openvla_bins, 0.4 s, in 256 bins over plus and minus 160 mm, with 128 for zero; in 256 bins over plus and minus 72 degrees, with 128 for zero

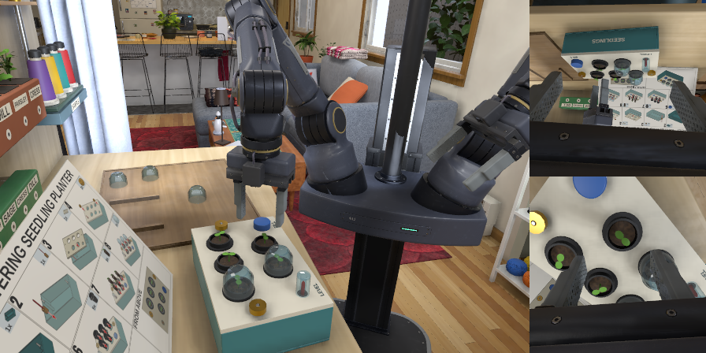R -8 70 691, -2 91 40, 94 16 -31, 64. L 315 -16 636, -69 68 25, 8 41 -91, 110. Base. Camera 1364, 2 -91 -41

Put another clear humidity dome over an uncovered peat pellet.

88 108 202 128 133 130 149 128 128 128 128 128 128 255 128 128 128
